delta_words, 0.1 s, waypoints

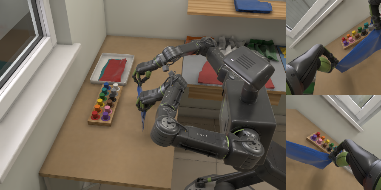R -24 978 1338, -25 97 -2, -97 -25 3, 0, tips 13 46 121, 23 44 123, 5 57 124, -10 43 56, -22 42 51. L -4 980 1137, -23 97 4, 97 23 -5, 0, tips 13 -39 123, 25 -44 124, 6 -52 122, -11 -43 56, -22 -42 51. Base. Camera 1141, -1 62 78, 100 1 0

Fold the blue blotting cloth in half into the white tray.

R right 2 up 2 near 3 tipaway 0t505516492i496490495m500492496r500500500l501499501 L right 2 up 1 near 3 tipaway 0t505478490i494509495m500507497r501501500l501501500 B524472475
